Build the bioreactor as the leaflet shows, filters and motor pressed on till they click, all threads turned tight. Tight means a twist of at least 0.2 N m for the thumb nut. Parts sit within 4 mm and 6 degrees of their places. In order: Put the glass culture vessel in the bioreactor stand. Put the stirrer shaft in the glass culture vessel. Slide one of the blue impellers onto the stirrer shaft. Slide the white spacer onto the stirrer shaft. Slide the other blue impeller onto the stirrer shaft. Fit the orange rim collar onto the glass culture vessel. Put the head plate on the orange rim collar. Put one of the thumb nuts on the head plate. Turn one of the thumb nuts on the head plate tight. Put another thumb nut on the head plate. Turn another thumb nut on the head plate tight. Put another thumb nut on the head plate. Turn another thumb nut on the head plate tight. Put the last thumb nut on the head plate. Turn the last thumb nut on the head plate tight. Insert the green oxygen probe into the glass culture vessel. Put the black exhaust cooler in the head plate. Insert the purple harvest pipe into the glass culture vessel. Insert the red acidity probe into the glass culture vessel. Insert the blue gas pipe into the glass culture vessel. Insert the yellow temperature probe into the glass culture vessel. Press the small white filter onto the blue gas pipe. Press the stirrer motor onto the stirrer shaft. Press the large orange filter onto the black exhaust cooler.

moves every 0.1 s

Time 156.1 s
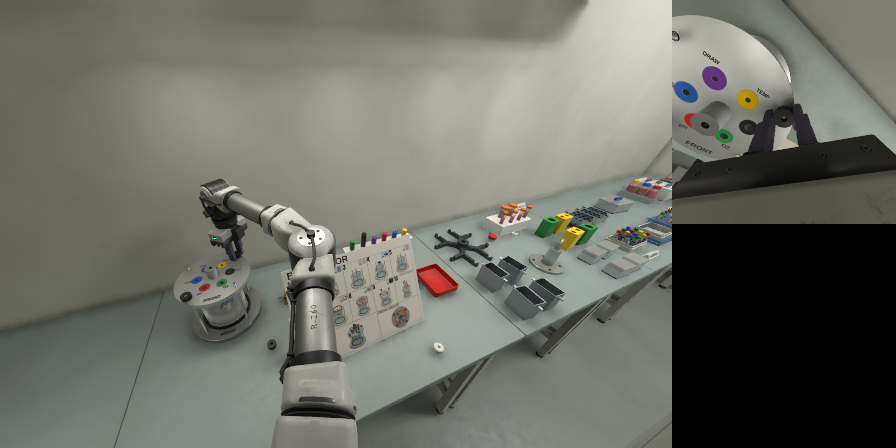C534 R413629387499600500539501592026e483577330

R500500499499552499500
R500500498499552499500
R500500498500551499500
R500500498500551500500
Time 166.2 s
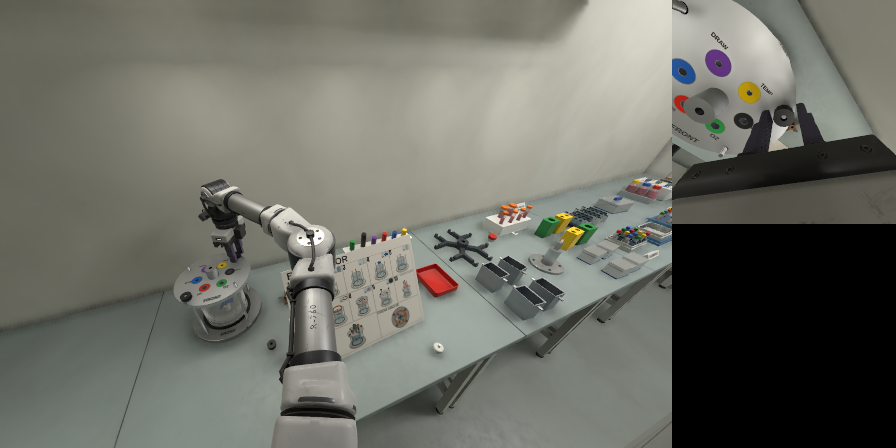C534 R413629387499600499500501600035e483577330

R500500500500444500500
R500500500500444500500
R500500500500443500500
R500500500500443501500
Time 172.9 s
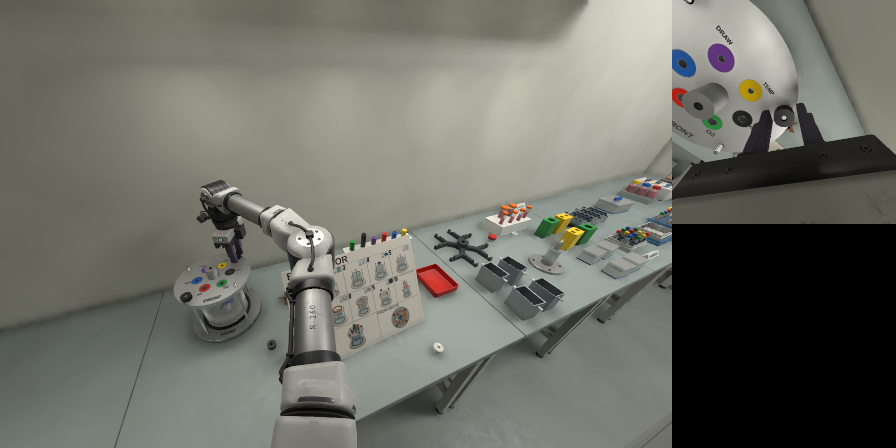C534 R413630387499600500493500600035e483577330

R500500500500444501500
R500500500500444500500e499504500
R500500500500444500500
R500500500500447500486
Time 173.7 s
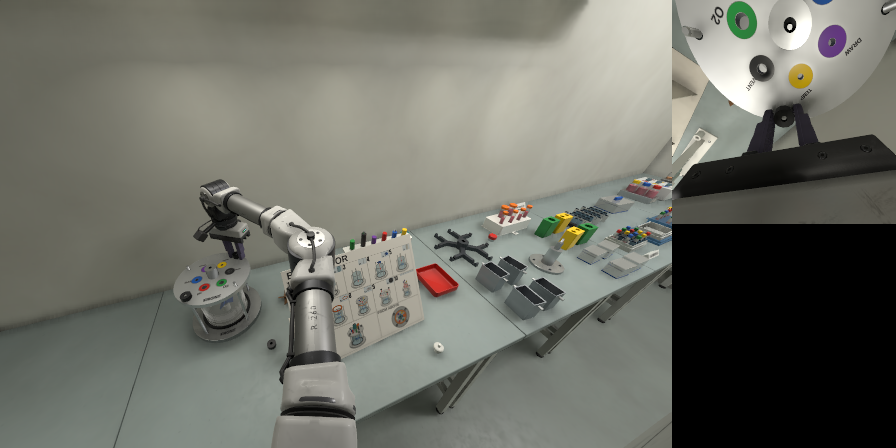C534 R413629387499600500403499524026e483578330

hold
hold
R500500500500500500495
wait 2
R500500500500508500500
R500500500500518500500
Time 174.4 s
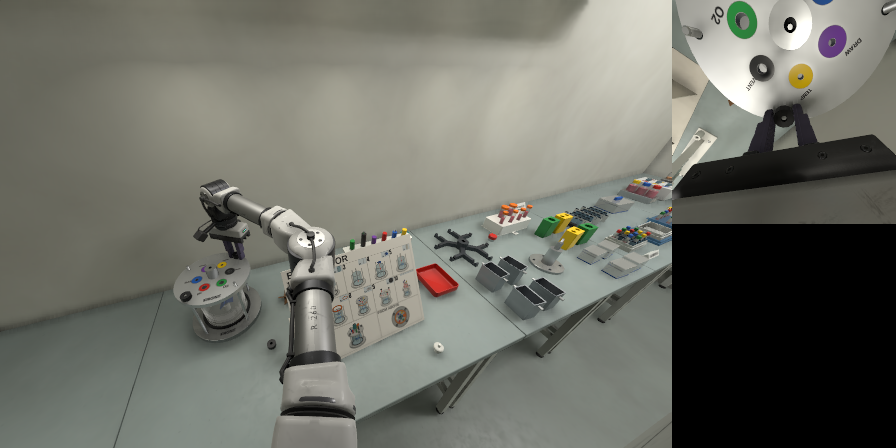C534 R413629387499600500404499528026e483578330

R500500500500532500500
R500500500500544500500
R500500500500549500500
R500500500500550500500
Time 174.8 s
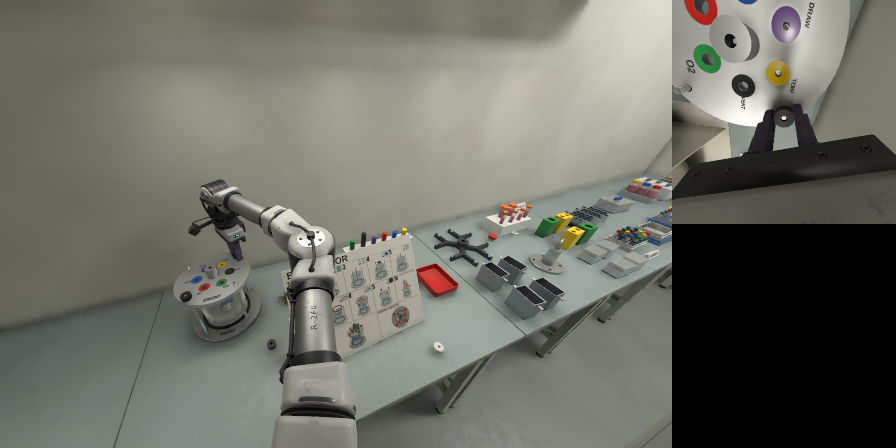C534 R413629387499600500435500576026e483577330

R500500500500551499500
R500500500500551499500
R500500500500551500500
R501500500500551500500
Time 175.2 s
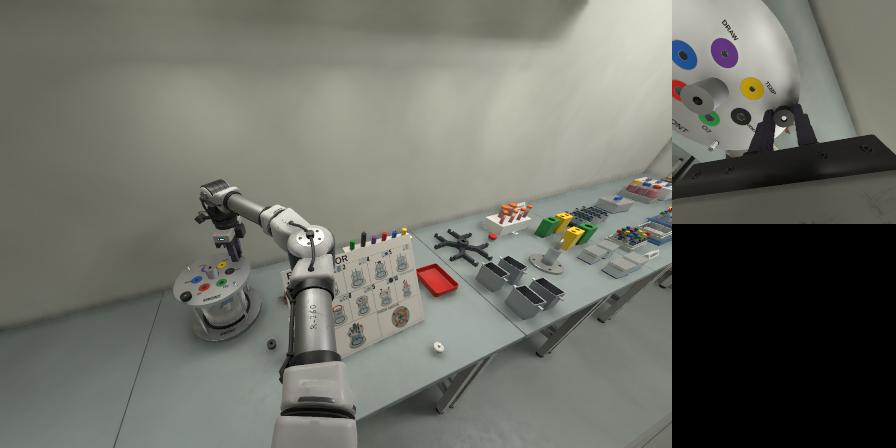C534 R413629387499600500505500600026e483577330

R501500500500551500500
R500500500500551499490
R500500500500551499500
R500500500500551500500e500503501
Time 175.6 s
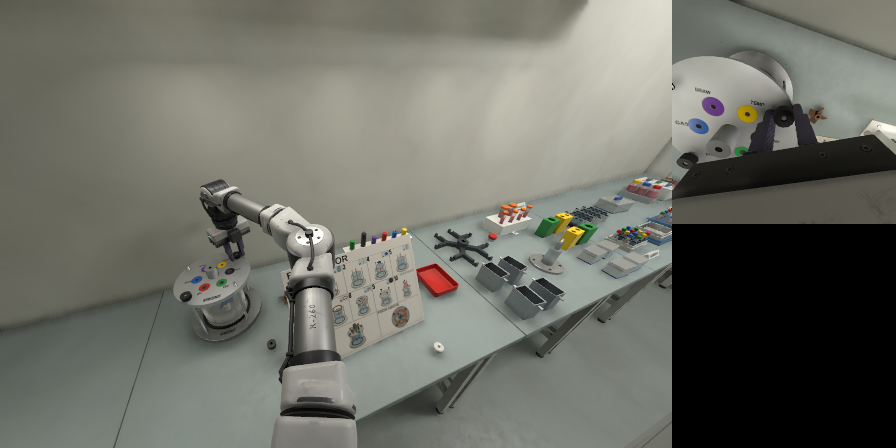C534 R413629387499600500572501569026e483576330

R500500500500551500500
R500500500500548500500
R500500499500537499500
R500500499500526499500
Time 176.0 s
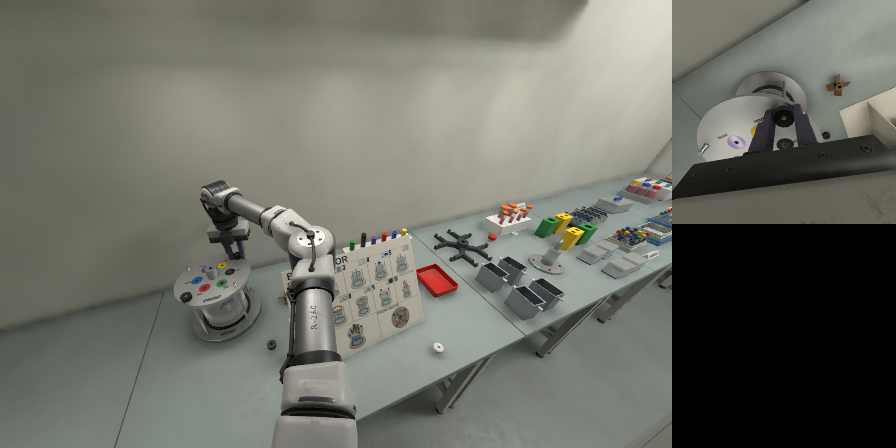C534 R413630387499600500600501510026e483577330

R500500499500521499500
R500500500499520499500
R500500500499515500500
R500500499500510500500
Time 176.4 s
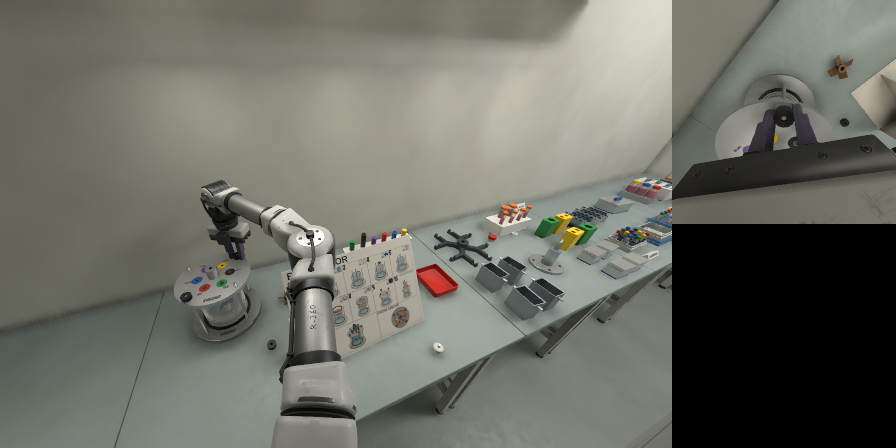C534 R413630387499600499598501482026e483577330

R500500499500508500500
R500500499500508500500
R500500499500507500500
R500500499500507500500
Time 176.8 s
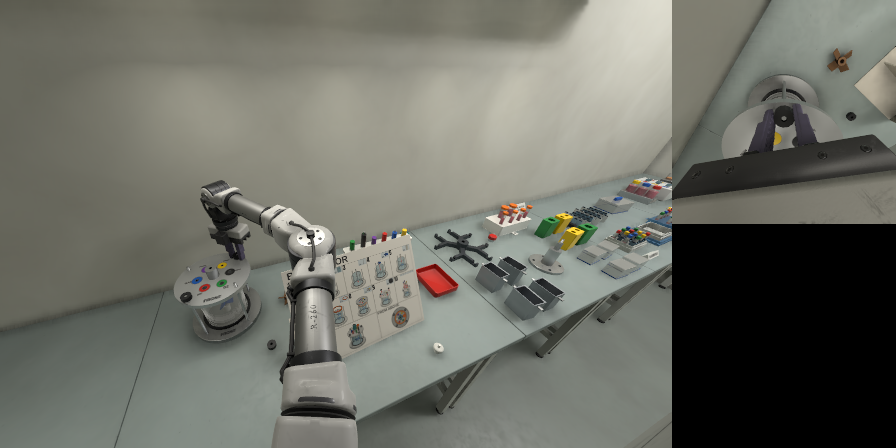C534 R413630387499600500596501471026e483577330

R500500499500507500500
R500500499500507500500
R500500500500499500500
hold
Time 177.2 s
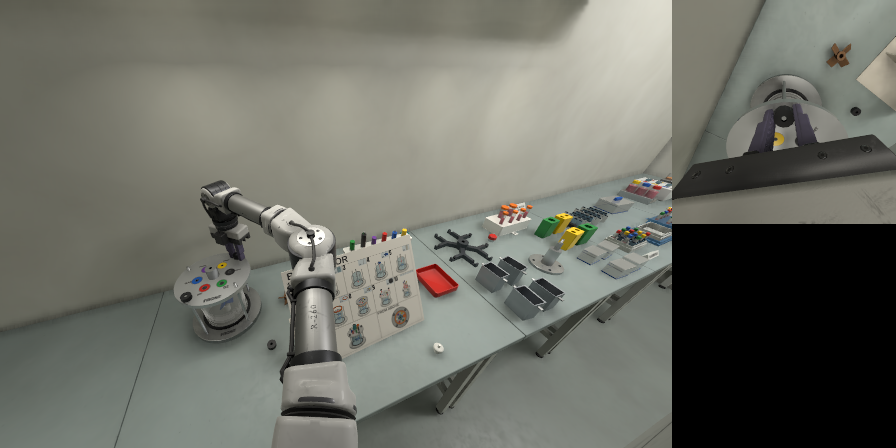C534 R413630387499600500594501465026e483577330

R500500500500498500500
hold
hold
R500498500500506500500
R500498500500512500500
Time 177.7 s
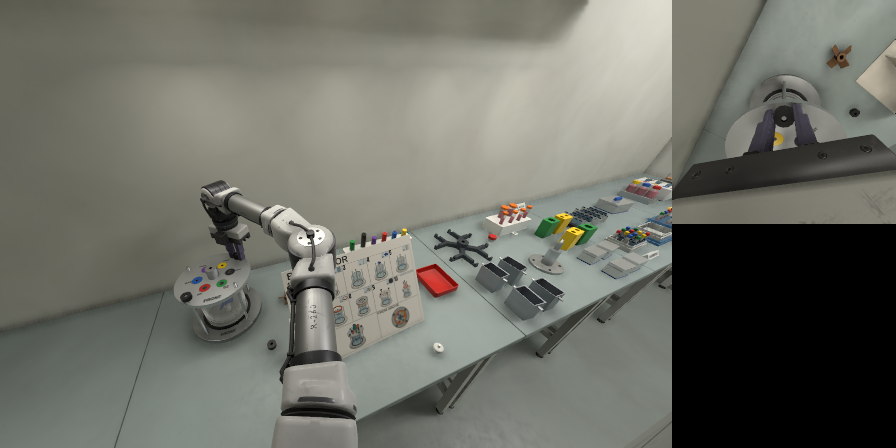C534 R413630387499600500593501464026e483577330

R500498500500515500500
R500498500500516500500
R500498500500516500500
R500498500500515500500
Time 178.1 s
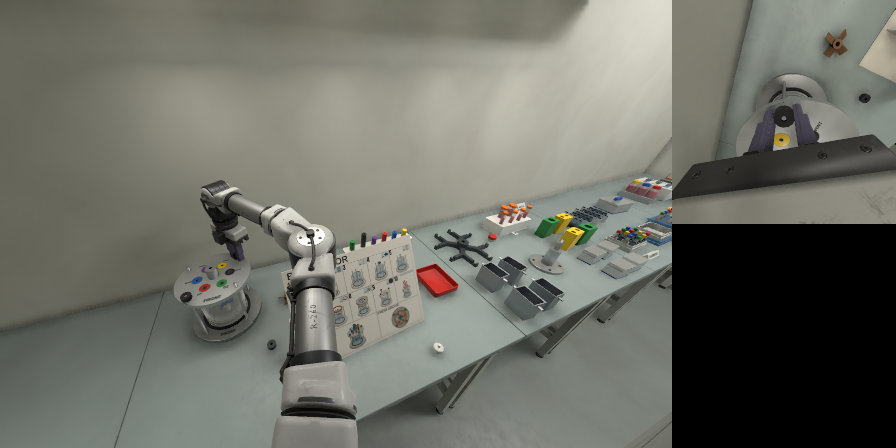C534 R413630387499600500584501445026e483576330

R500498500500510500500
hold
hold
R500498500500507500500
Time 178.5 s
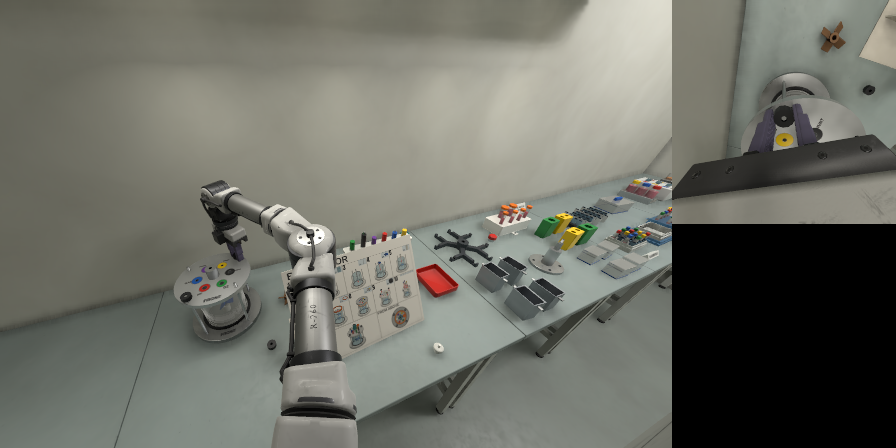C534 R413630387499600500579501439026e483576330

R500498500500513500500
R500498500500516500500
R500498500500516500500
R500498500500511500500
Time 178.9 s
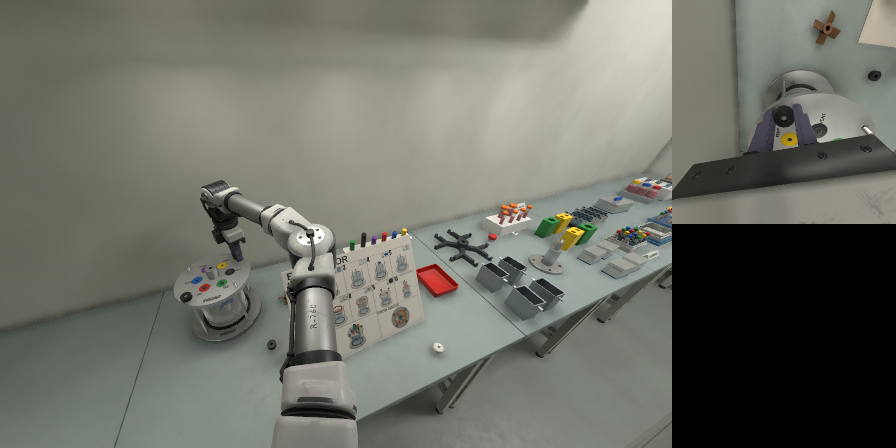C534 R413630387499600500566501425026e483576330

hold
hold
R500498500500507500500
R500498500500513500500
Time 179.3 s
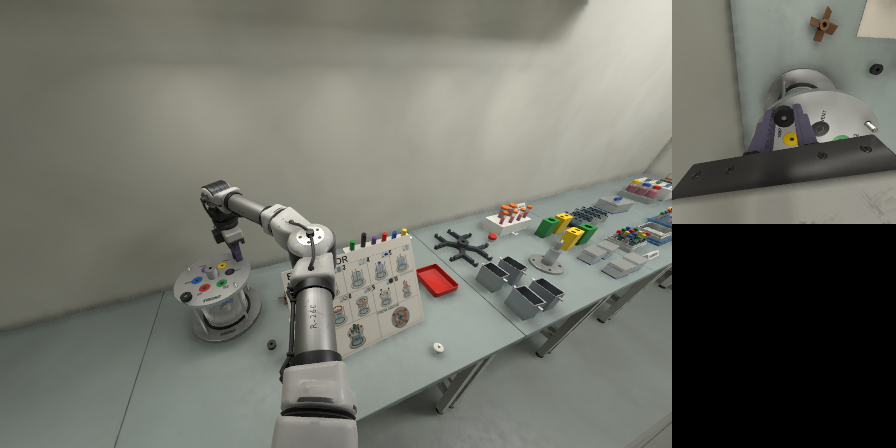C534 R413630387499600500561501421026e483576330

R500498500500515500500
R500499500500514500500
R500499500500509500500
hold
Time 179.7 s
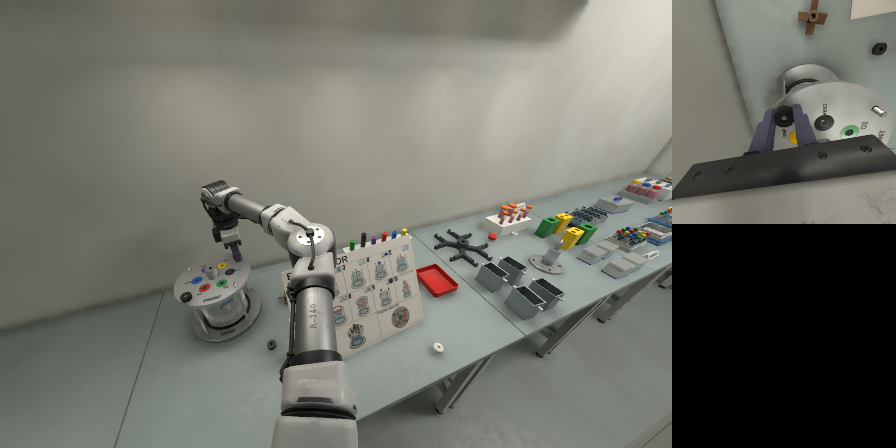C534 R413630387499600500546501411025e483576330

hold
R500499500500508500505
R500499500500517500500
R500499500500525500500
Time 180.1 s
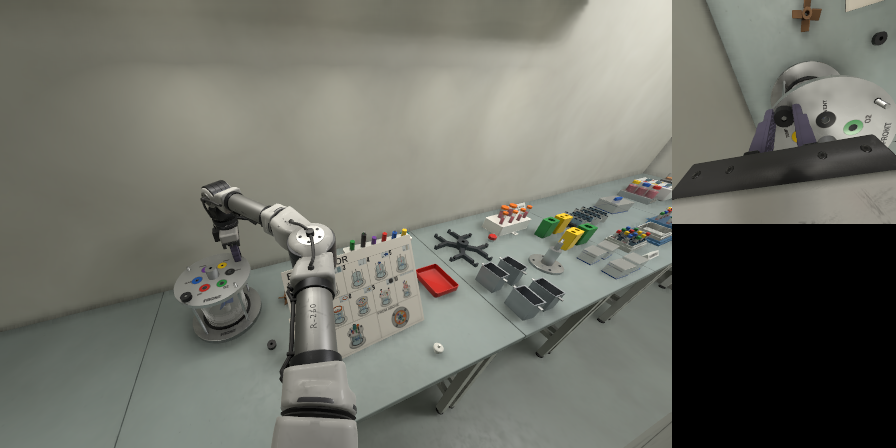C534 R413630387499600500535500406025e483576330

R500499500500532500500
R500499500500537500500
R500499500500536500510
R500499500500530500509
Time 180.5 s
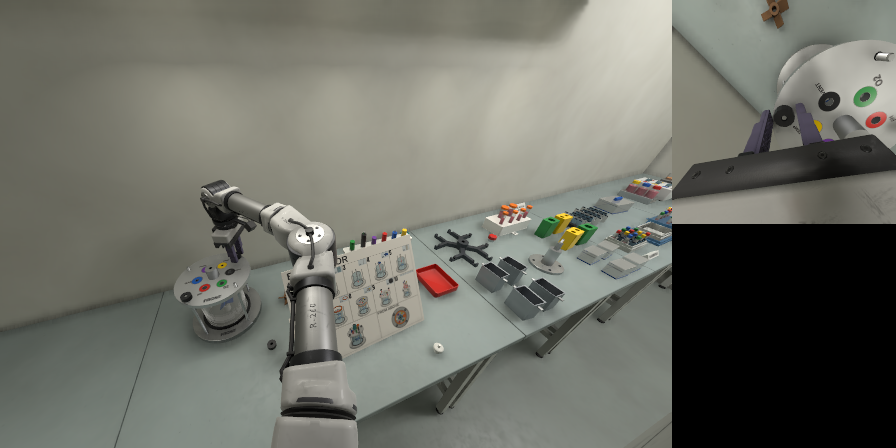C534 R413629387499600500487500401036e483575330

R500501500500521500500
R499501500500504500500
R500500500500487500500
R500500500500467500500
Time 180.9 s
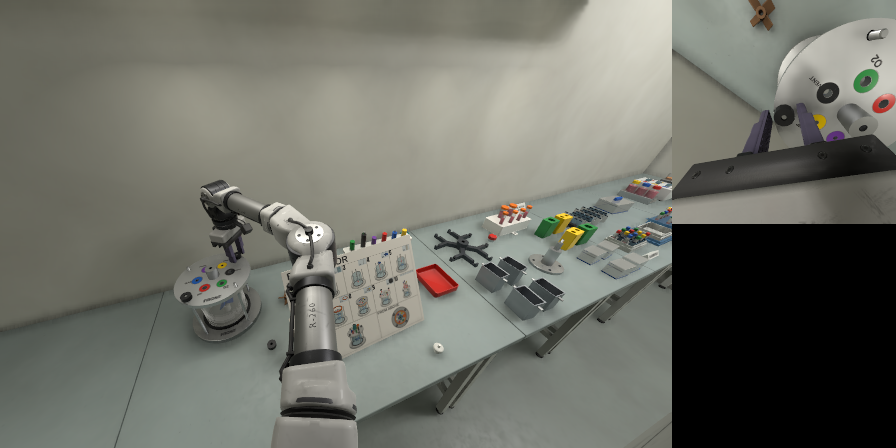C534 R413629387499600500479500402036e483574330

R500500500500452500500
R500500500500445500500
R500500500500444500500
R500500500500444500500
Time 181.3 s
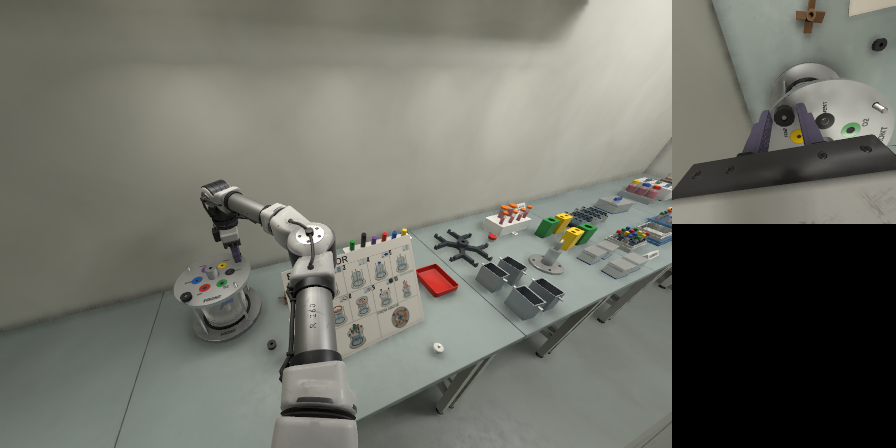C534 R413629387499600500552501415036e483575330

R500500500500444500500
R500500500500444500500
R500500500500444500500
R500500500501444500500
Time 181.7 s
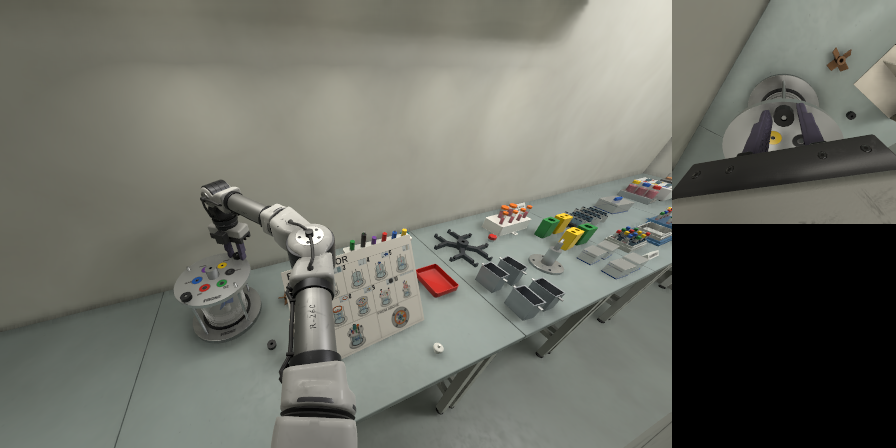C534 R413629387499600499598501481036e483576330

R500500500501447501485
R500500500500460501500
R500500500500474500500
R499500500500487500500
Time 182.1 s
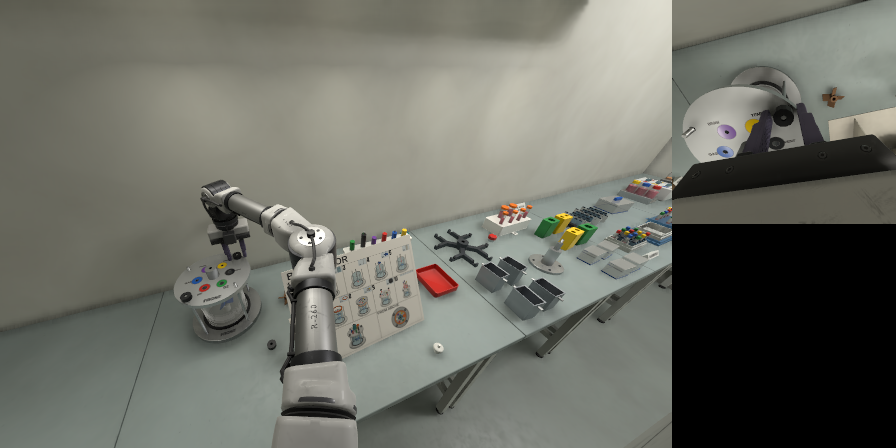C534 R413629387498600500591501541031e483576330

hold
R500500500
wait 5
R500499500500506500490
R500498500500512500500
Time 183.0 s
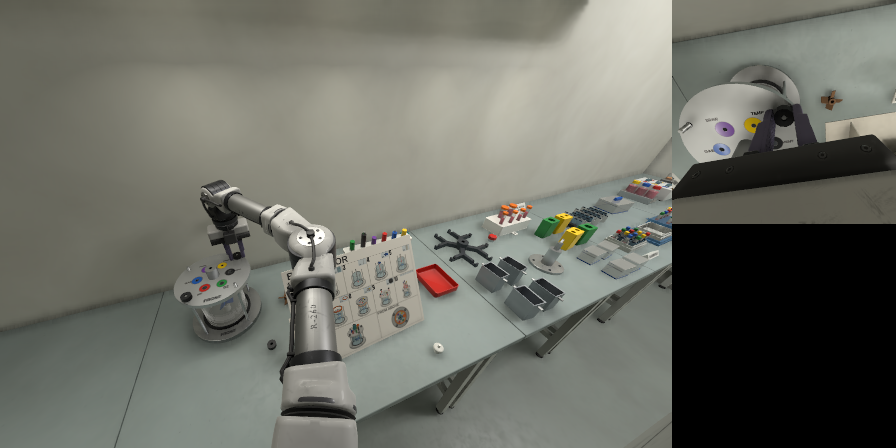C534 R413629387499600500591501541025e483576330

R500498500500515500500
R500499500500515500500
R500499500500515500500
R500499500500516500500
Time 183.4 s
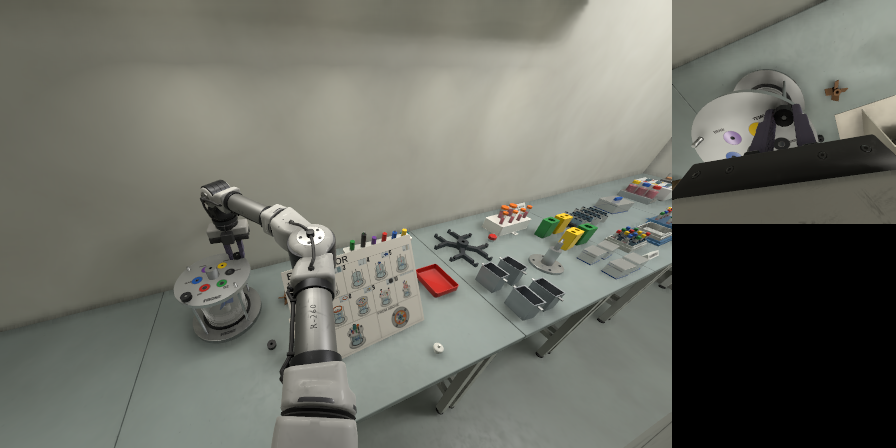C534 R413629387499600500598501522024e483576330

R500499500500511500500
hold
hold
R500499500500503500514
hold
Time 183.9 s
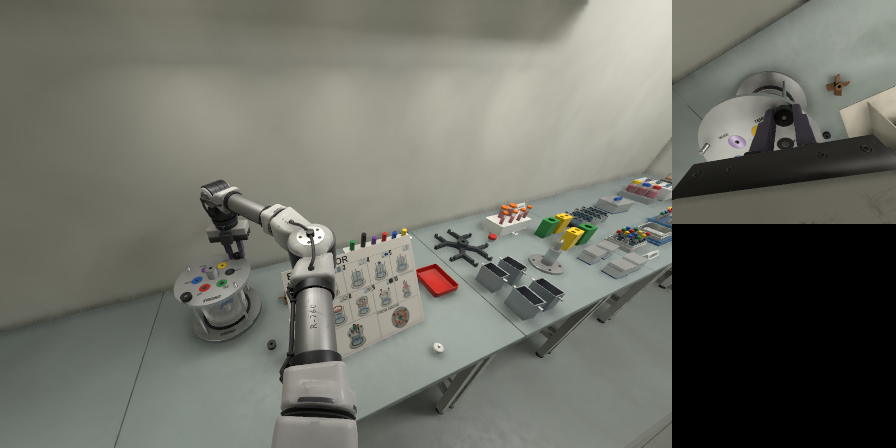C534 R413629387499600500599501514024e483576330

hold
hold
hold
R500500500
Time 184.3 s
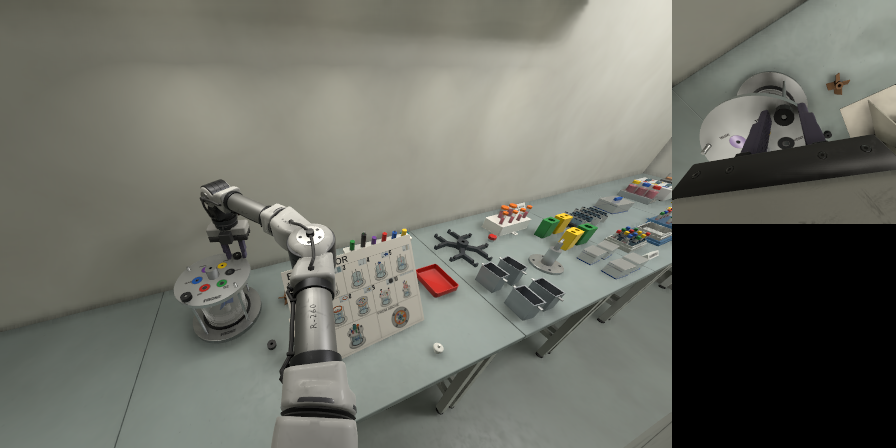C534 R413629387499600500599501512038e483576330

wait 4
R500501500
hold
R500501500
hold
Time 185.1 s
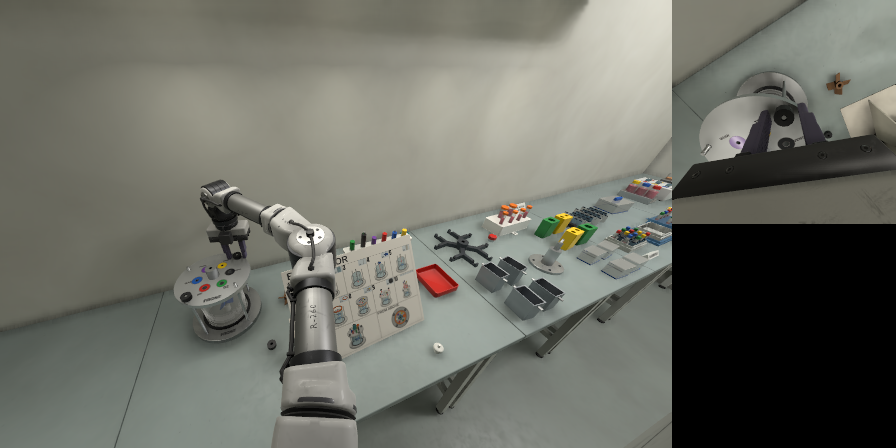C534 R413629387499600500599501512038e483576330

hold
R500495500
R500487500
R500477500
R500471500
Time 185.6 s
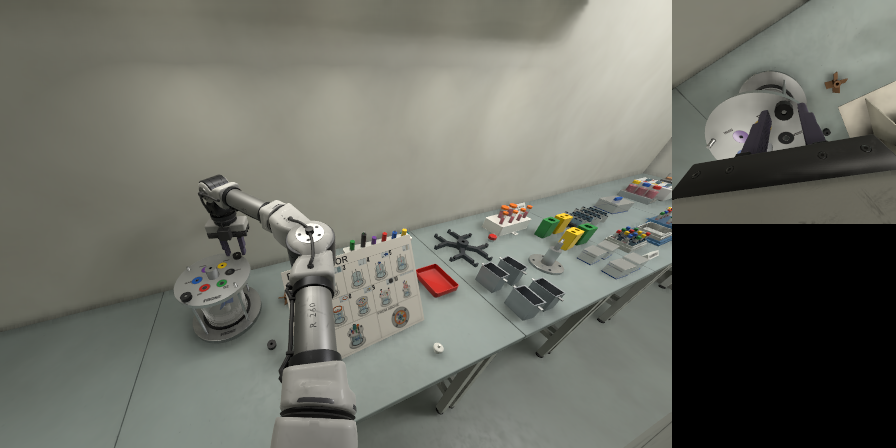C534 R413624387499600500599501512038e483573330

R500475500
R500483500
R500492500
hold
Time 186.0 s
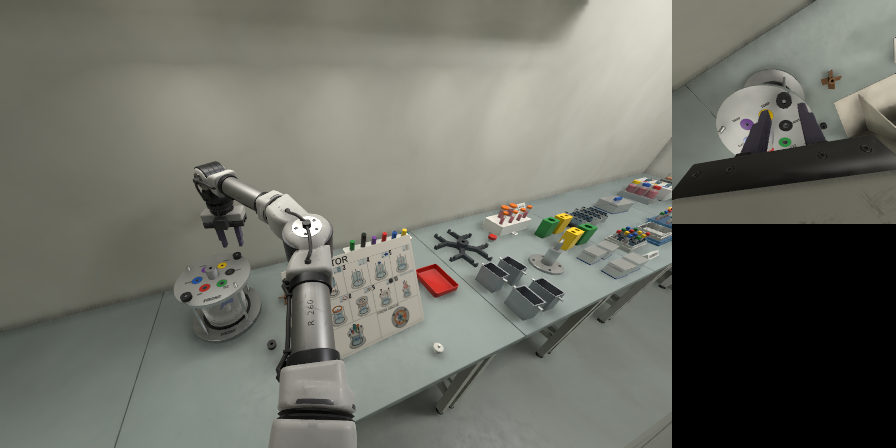C534 R413616387499600500599501512038e482570329

hold
hold
B497502500
B488509500
B477519500
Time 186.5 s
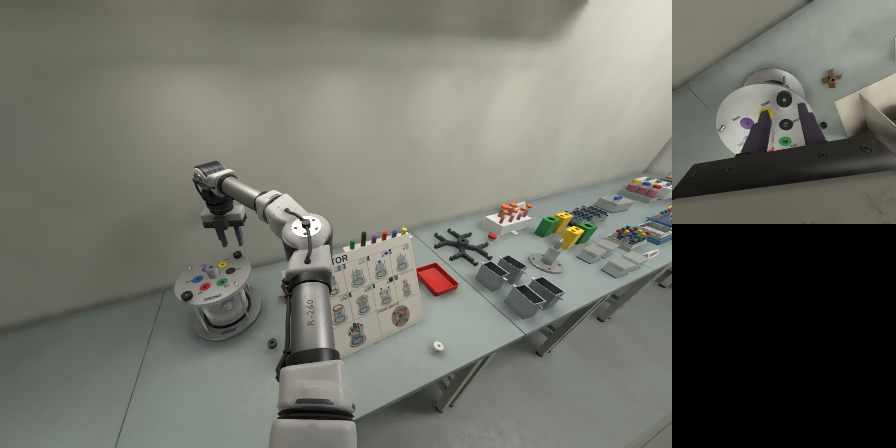C535 R413616387498600500599502512038e481569328

B466528500
B460533500
B458533500
B462530500
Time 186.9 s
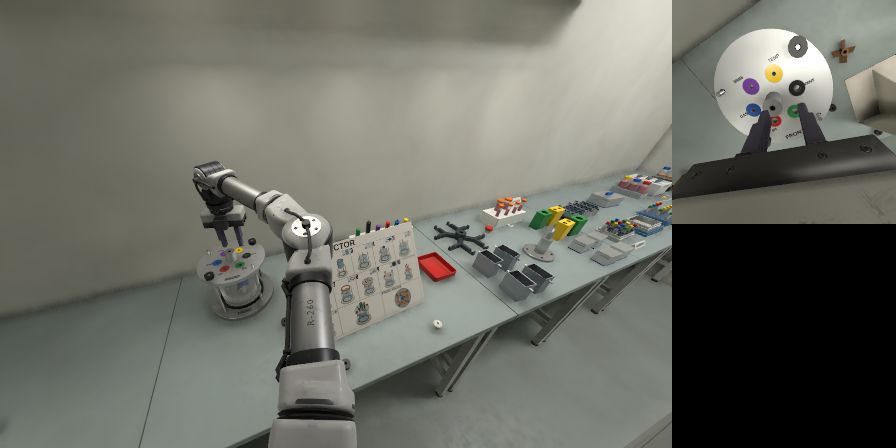C534 R413616387499600500599501512038e482570330

B469525500
B480516500
hold
hold
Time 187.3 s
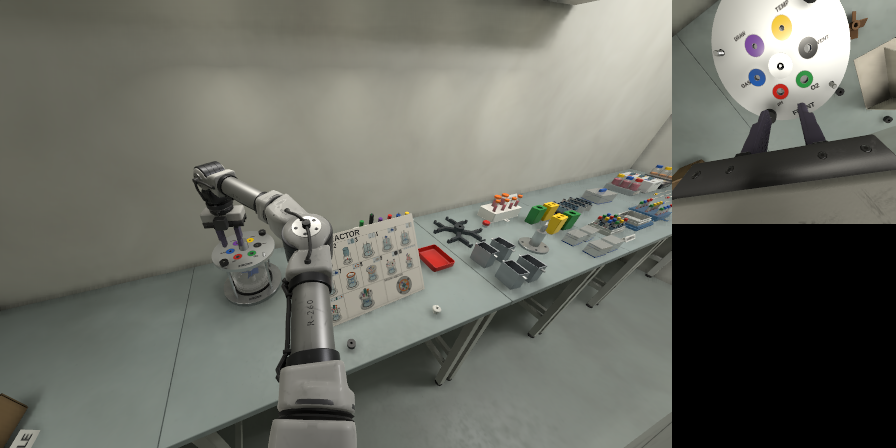C534 R413616388499600501599501512038e482570330

R501502503
hold
hold
hold
